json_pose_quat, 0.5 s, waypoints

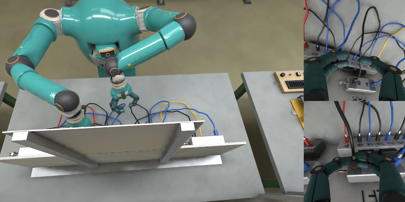R 633 -53 186, 30 1 -95, 0 100 1, 8, tips 0 -14 130, 12 9 131, -12 13 132. L 501 116 183, 32 11 -94, -34 94 0, 23, tips 0 21 130, 12 -20 131, -12 -19 131. Base. Camera 828 187 931, -43 6 -90, 7 100 3
{"right": {"position": [0.633, -0.053, 0.186], "rotation": [0.153, 0.001, 0.988, 0.003], "gripper": 0.008, "thumb": [0.000, -0.014, 0.130], "index": [0.012, 0.009, 0.131], "middle": [-0.012, 0.013, 0.132]}, "left": {"position": [0.501, 0.116, 0.183], "rotation": [0.170, -0.170, 0.970, 0.028], "gripper": 0.023, "thumb": [0.000, 0.021, 0.130], "index": [0.012, -0.020, 0.131], "middle": [-0.012, -0.019, 0.131]}, "base": [0.000, 0.000, 0.000]}

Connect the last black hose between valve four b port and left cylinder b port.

{"right": {"position": [0.646, -0.053, 0.189], "rotation": [0.157, 0.002, 0.988, 0.005], "gripper": 0.000, "thumb": [0.000, 0.005, 0.116], "index": [0.012, -0.006, 0.121], "middle": [-0.012, -0.004, 0.121]}, "left": {"position": [0.503, 0.117, 0.182], "rotation": [0.169, -0.170, 0.970, 0.028], "gripper": 0.024, "index": [0.012, -0.021, 0.131], "middle": [-0.012, -0.020, 0.130]}}
